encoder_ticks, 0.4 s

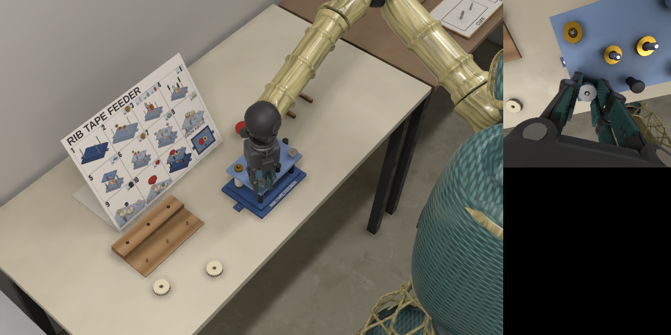R joints 112 27 71 115 -75 -74 -53, 612 35 118, 0 1 -100, -70 -71 -1, 24. Torso joints 570. Base. Camera 154 985 1486, 28 -56 -78, -89 -46 0
3321,2351,2861,3354,1192,1203,1450,24,570,0,0,2048

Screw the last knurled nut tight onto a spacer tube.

3363,2336,2813,3351,1223,1242,1975,14,570,0,0,2048
